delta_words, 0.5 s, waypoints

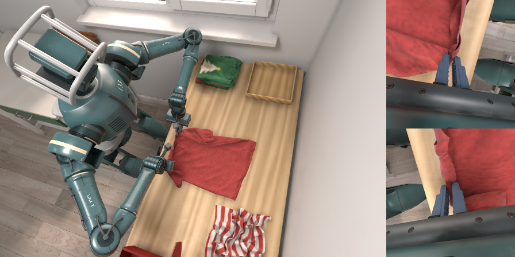R -274 1018 309, 2 95 31, 95 8 -29, 9. L -221 1019 480, -17 95 -26, -95 -8 32, 8. Base. Camera 1045, -13 89 43, 99 14 0

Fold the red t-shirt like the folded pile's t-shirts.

R left 8 away 2 tipaway 1 ccw 1 tipleft 2 open 17 L left 10 up 1 away 3 tipaway 1 cw 1 tipleft 2 open 18 B500500500
